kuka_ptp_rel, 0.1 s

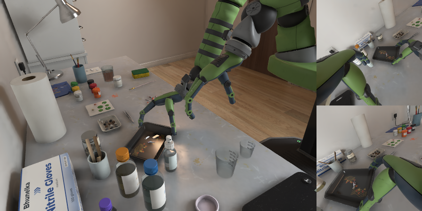R joints -21 63 -29 99 13 -33 63, 805 -160 22, 57 48 -67, 63 -78 -1, 109, tips 15 -24 142, 23 102 144, 6 99 144. L joints -21 44 2 95 -72 28 73, 700 1 154, -1 0 -100, -100 9 1, 118, tips 15 27 141, 23 -111 144, 6 -111 144. Torso joints 423. Camera 1056 405 464, -37 -79 -49, -88 46 -8

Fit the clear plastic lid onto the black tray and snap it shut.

R: GRIP(92.8)
R: SET_thumb({thumb_x 0.9, thumb_y -3.6, thumb_z -1.3})
R: SET_index({index_x 0.1, index_y 4.6, index_z -0.9})
